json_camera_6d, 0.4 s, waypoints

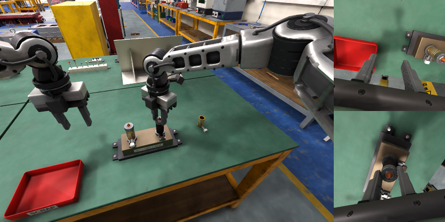R -26 29 516, 0 76 65, 76 42 -49, 30. L -265 36 424, 0 76 65, 97 -15 17, 50. Base. Camera 1286, 0 -76 -65
{"right": {"position": [-0.026, 0.029, 0.516], "rotation": [0.645, -0.499, 0.579, 0.764, 0.421, -0.488], "gripper": 0.030}, "left": {"position": [-0.265, 0.036, 0.424], "rotation": [-0.232, -0.632, 0.739, 0.973, -0.153, 0.174], "gripper": 0.050}, "base": [0.000, 0.000, 0.000]}

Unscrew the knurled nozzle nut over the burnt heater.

{"right": {"position": [-0.027, 0.030, 0.517], "rotation": [-0.215, -0.632, 0.744, 0.977, -0.146, 0.157], "gripper": 0.000}, "left": {"position": [-0.265, 0.035, 0.424], "rotation": [-0.239, -0.634, 0.736, 0.971, -0.157, 0.181], "gripper": 0.050}, "base": [0.000, 0.000, 0.000]}
